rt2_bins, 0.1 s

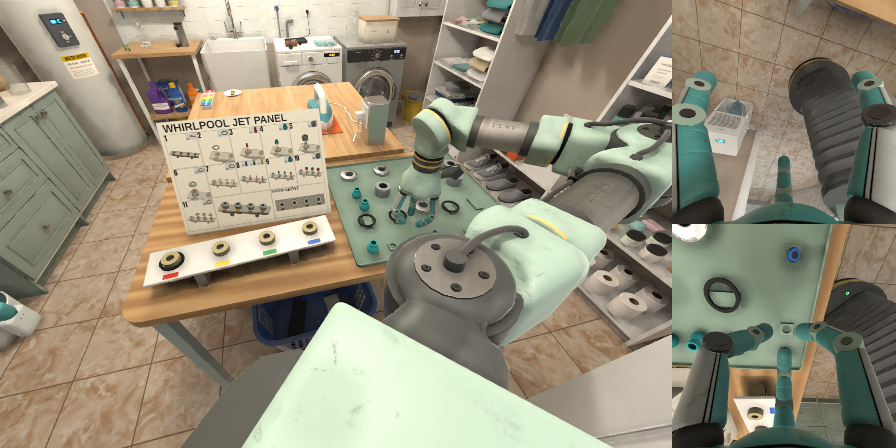R 146 -578 102, 0 1 -100, -30 95 0, 28, tips 0 -22 147, 19 11 147, -19 11 146. L 483 88 261, 0 0 -100, 0 -100 0, 142, tips 0 82 147, 71 -41 147, -71 -41 147. Base. Head -59 45. Camera 65 -72 557, 36 -61 -71, -86 -51 0

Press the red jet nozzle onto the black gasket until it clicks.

0 114 116 126 128 128 128 203 128 128 128 128 128 128 128 128 128 128 128 128 128 128 128 0 128 128 128 128 128 128 128 128 128 128 128 128 128 128
